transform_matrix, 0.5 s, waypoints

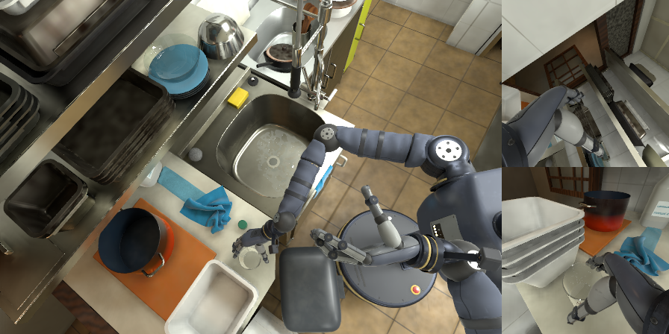R 695 -77 909, 20 54 -82, 93 -36 0, 96, tips 15 -12 123, 21 105 124, 4 105 125, -13 106 122, -28 103 103. L 468 -72 1499, 48 -86 17, -87 -50 -4, 96, tips 15 12 123, 21 -106 124, 4 -106 125, -13 -107 122, -28 -104 102. Camera 597 14 2018, 3 -37 -93, -98 18 -10
right matrix: 0.295 0.933 0.205 0.695 0.763 -0.359 0.538 -0.077 0.576 -0.003 -0.818 0.909; gripper: 0.096; thumb: 0.015 -0.012 0.123; index: 0.021 0.105 0.124; middle: 0.004 0.105 0.125; ring: -0.013 0.106 0.122; little: -0.028 0.103 0.103
left matrix: -0.118 -0.867 0.485 0.468 0.131 -0.497 -0.858 -0.072 0.984 -0.038 0.172 1.499; gripper: 0.096; thumb: 0.015 0.012 0.123; index: 0.021 -0.106 0.124; middle: 0.004 -0.106 0.125; ring: -0.013 -0.107 0.122; little: -0.028 -0.104 0.102

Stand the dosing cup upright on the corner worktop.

right matrix: 0.295 0.933 0.205 0.691 0.763 -0.359 0.538 -0.088 0.576 -0.002 -0.818 0.928; ring: -0.013 0.106 0.121; little: -0.027 0.103 0.103
left matrix: -0.118 -0.866 0.485 0.468 0.131 -0.498 -0.857 -0.071 0.984 -0.038 0.172 1.499
